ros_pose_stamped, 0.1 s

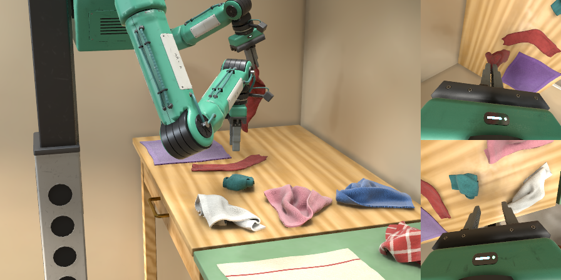R 372 -140 309, -2 -1 -100, -17 -99 2, 50. L 542 197 470, 32 10 -94, -92 -21 -34, 4. Base. Camera -136 -1748 846, 25 92 -30, 97 -26 0
right_pose: {position: {x: 0.3716, y: -0.1395, z: 0.3090}, orientation: {x: 0.996, y: -0.084, z: -0.011, w: 0.008}}
right_gripper: {position: 0.0503}
left_pose: {position: {x: 0.5421, y: 0.1969, z: 0.4705}, orientation: {x: -0.773, y: 0.611, z: -0.095, w: 0.142}}
left_gripper: {position: 0.0038}
base: {forward: 0.0000, left: 0.0000, turn_left: 0.000}

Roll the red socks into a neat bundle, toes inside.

right_pose: {position: {x: 0.3715, y: -0.1394, z: 0.3092}, orientation: {x: 0.996, y: -0.085, z: -0.011, w: 0.008}}
left_pose: {position: {x: 0.5156, y: 0.1836, z: 0.4646}, orientation: {x: -0.753, y: 0.635, z: -0.092, w: 0.144}}
left_gripper: {position: 0.0039}
base: {forward: 0.0000, left: -0.0001, turn_left: 0.000}
